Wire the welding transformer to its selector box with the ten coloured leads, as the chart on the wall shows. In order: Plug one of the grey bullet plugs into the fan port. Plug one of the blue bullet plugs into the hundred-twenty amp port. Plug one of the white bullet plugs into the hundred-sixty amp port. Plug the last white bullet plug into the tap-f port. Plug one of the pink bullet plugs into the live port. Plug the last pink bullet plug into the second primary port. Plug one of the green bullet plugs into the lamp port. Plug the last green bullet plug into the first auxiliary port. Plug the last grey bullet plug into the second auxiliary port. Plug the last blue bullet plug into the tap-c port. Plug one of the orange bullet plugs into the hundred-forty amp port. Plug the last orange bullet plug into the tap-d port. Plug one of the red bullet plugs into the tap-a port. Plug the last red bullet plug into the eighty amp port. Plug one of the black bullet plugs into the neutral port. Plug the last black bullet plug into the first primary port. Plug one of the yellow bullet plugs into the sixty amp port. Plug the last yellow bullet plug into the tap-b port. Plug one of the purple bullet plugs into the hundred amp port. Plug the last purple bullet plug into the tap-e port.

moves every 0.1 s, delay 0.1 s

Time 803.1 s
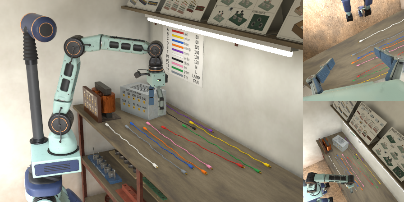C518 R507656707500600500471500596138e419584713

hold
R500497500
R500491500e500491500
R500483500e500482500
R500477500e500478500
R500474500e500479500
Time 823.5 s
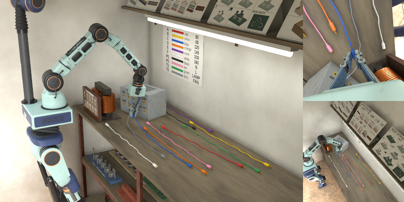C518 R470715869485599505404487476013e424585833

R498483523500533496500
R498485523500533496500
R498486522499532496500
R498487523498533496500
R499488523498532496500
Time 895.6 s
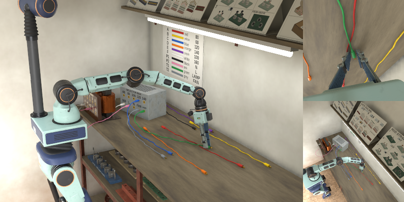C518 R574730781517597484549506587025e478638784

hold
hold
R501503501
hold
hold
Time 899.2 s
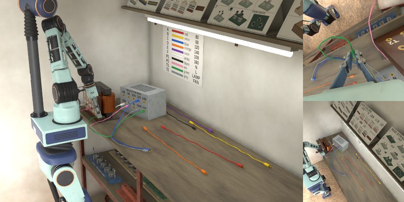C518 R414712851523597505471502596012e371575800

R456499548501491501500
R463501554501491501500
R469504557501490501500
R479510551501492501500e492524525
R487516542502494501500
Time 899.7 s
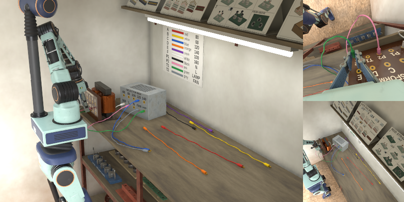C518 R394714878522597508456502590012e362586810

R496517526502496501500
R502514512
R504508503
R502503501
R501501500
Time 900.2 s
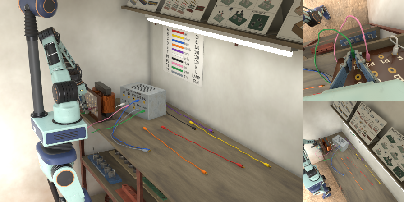C518 R394720885520597511453500588012e363591816

hold
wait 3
R502497501
R503495501500500499500
R504496501
R504499502
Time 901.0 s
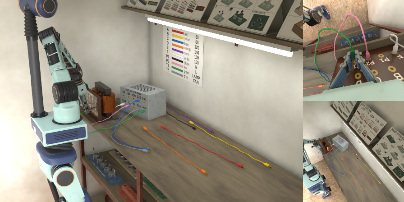C518 R395719886521597511453500588012e363591816

R505500503
R505500503
R505500502
R505500502
R504500501
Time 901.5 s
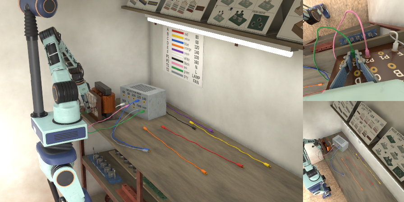C518 R397719887521597511453500588012e364592817

hold
hold
R506500503
R510500505
R513500507
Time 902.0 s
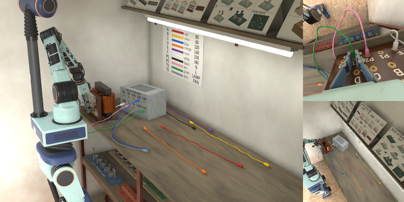C518 R398719888520597510453501588012e366592818

R515500507
R514500507
R511500505
R505500502
R501500500
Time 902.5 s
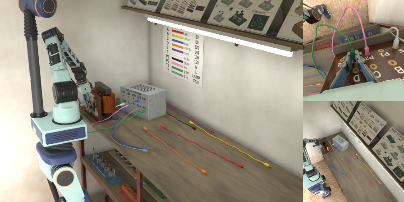C518 R400719889520598510453501588012e367592819

R500500500
hold
hold
R501500500500500500512
hold
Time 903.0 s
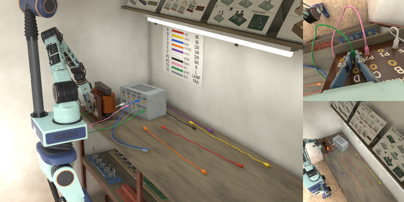C518 R400719889521597511453500588013e366592818

hold
hold
hold
hold
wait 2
R497495499
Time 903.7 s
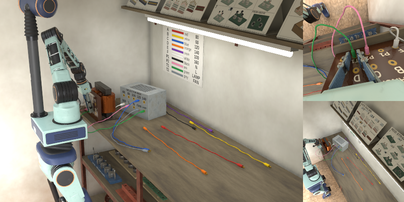C518 R400719889521597511453500588025e366592818

R495489496500501500500
R494482486500503500500
R496479474500507501500
R506486457499513502500
R515496446499517503503
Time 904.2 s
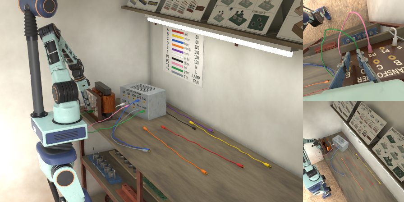C518 R399711877521598508462500593025e365583809

R522501441499520503500
R525501441499521503500
R528502444499521503500
R531503446499521503500e514489489
R536503448499522503500e517491493
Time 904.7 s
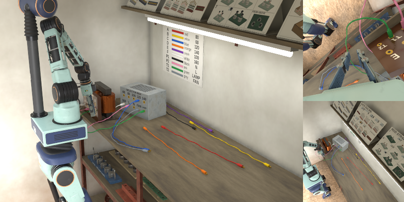C518 R412711849517599502496499600028e371575800

R539503450499522503500e523492495
R541504453499522503500e528493498
R542504453500522502500
R542504454500522502500
R542504454501522502500
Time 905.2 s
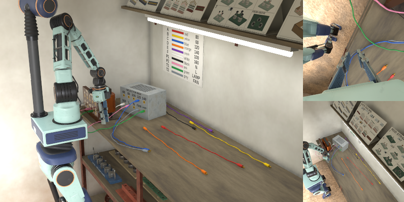C518 R436713820510599496541500591028e389570797

R541505456501521502500
R540506457501521502500
R535508461501518501500
R528508469500514501500
R518508481500509500500
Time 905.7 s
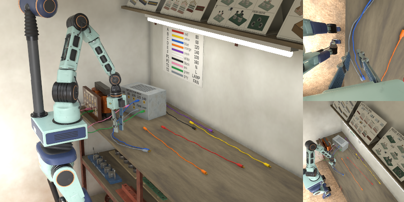C518 R456717799504600496570500571028e409571797

R510507491500505500500
R504505496
hold
R501501500500500499500
hold
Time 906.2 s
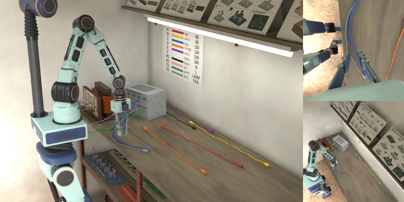C518 R459719796504600496573500568028e413572797

R500500500
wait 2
R500504500500499500500
R501510500500497500500
R502517500500495501500
R502522501500494501500
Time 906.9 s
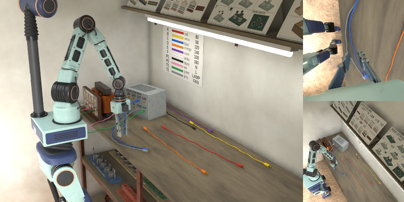C518 R459721796504600496572500569028e415573798

R501519500
R500513500
R500505500
hold
hold
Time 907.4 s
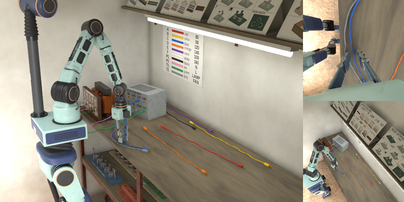C518 R460729797503600496568500573028e424578800

R500500500
R500503500500499500500
R500505500
R500506500
R500505500
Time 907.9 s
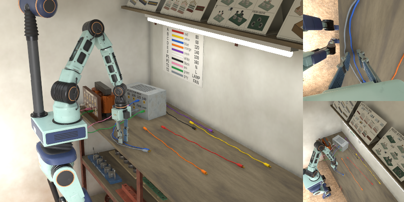C518 R460731797503600496568501574028e426579801

R500505500
R500500500
hold
hold
hold
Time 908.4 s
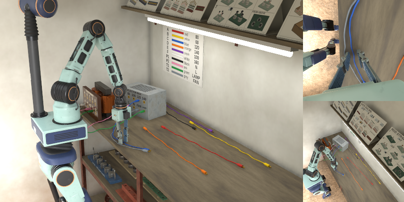C518 R460731797503600496568500574028e426579800

hold
hold
R500500500500500500472
hold
hold
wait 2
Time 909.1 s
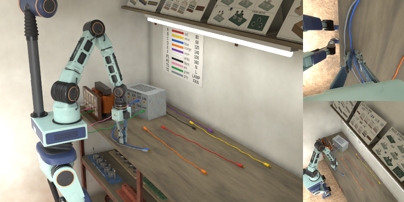C518 R460731797503600496568500574004e426579800

hold
hold
hold
hold
R503496501
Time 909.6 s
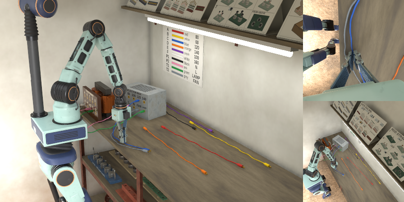C518 R460731797503600496568500574004e426579800

R507492502500501500500
R515491504500504500500
R522492506500507499500
R527500507499506499500
R528507507500503499500
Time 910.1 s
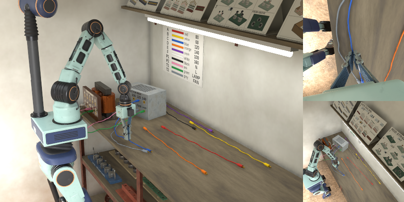C518 R469728799504600496573500568004e424580804

R523508505
R514505503
R506502502
R501501501500500500500
hold
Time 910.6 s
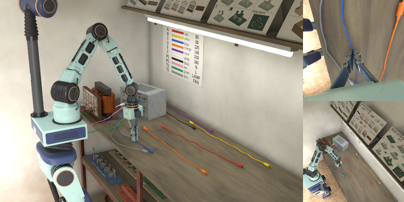C518 R476730801504600496574500568004e429584806

hold
hold
R500500500500500500521
hold
hold
hold
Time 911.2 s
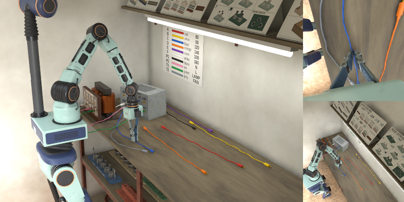C518 R476730801504600496574500568021e429584806

hold
hold
R500499500
R500496500
R500491500
R500483500
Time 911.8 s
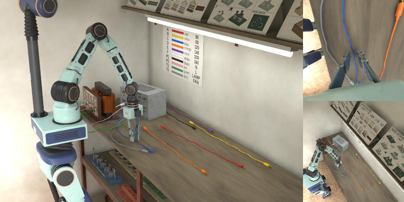C518 R476728801504600496574500568025e428583805

R499476500
R499472501
R499473501
R499481500
R500489500
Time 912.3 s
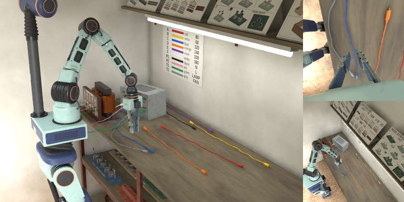C518 R475716801504600496574499568025e420577802

R500495500
hold
R500500500
hold
R501500499
R501500496500499500500
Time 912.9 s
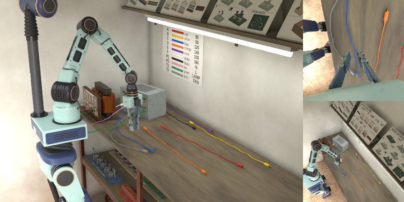C518 R475714801504600496574500568025e418576801

R503500492500497500500
R508501483499495499500
R513501473499494499500
R517501462500493500500
R521502455499491499500
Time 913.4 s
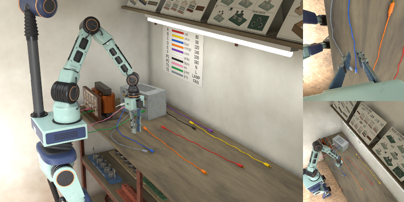C518 R481714790505600496567500574025e424575795

R522503454499491499500e524501482
R521503455499491499500e524503482
R518504461499493499500
R514506469499494499500
R510507481
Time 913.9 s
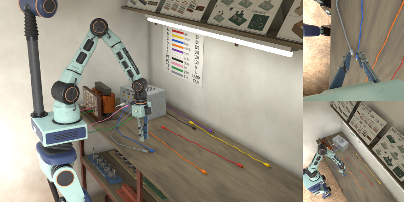C518 R491717768507600495555500583025e436576786

R506506490
R502504496500499499500
hold
R500500500
hold
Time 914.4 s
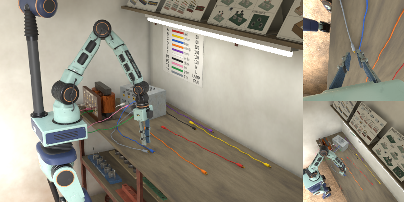C518 R493719765508600496554499584025e439577784

hold
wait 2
R498506501
R496513503499499501500
R495522504
R496527504500499500500
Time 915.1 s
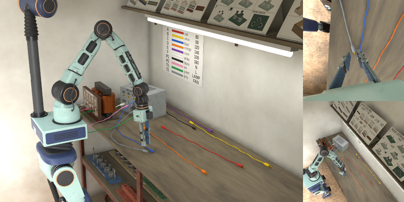C518 R492721766508600495553500585025e441578785

R498523501500499500500
R500515500
R500508500
hold
hold
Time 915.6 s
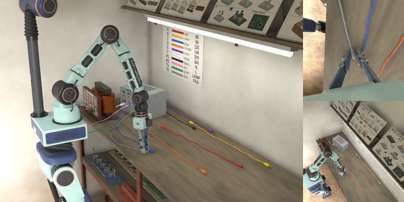C518 R491731767507600495552501585025e448583784

R500502500500500500475
hold
hold
hold
hold
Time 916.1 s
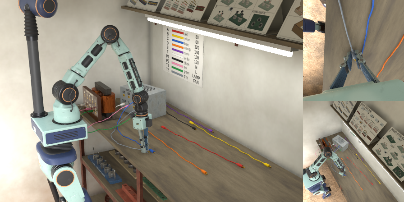C518 R491731767507600495552500585013e448583784

hold
hold
hold
R499495499
R498487500500498500500
R496475504500496500500
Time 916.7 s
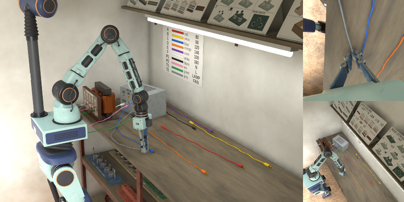C518 R491730767507600495552500586012e446582784

R490467510500494501500
R478470523500491501500
R466479535500489500500
R459489541499488500500
R458495544500488501500
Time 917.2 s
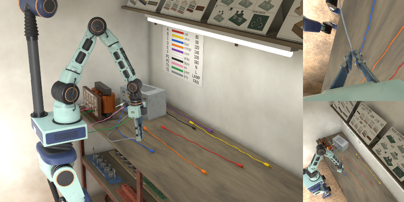C518 R480716778508600497537500593012e425571786

R458497545500488501500
R457497545500488501500
R457497544501488501500
R458497544501488501500
R457497545501488501500e468498507
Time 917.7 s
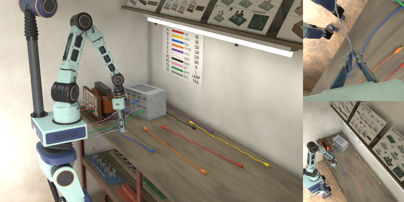C518 R458714800509600498518501598012e411568790

R457497544500488501500
R458497544500488501500
R458497544501488501500
R457497546501488501500
R457497545501488501500
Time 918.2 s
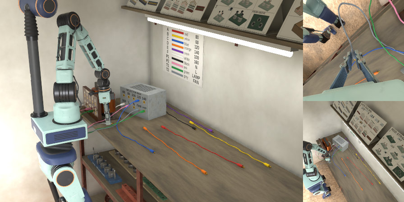C518 R432713826508600500493501600012e391568794

R458496546501488500500
R460497546501488501500
R462498547500488501500
R465498549500487501500
R469500553501487500500e484516521
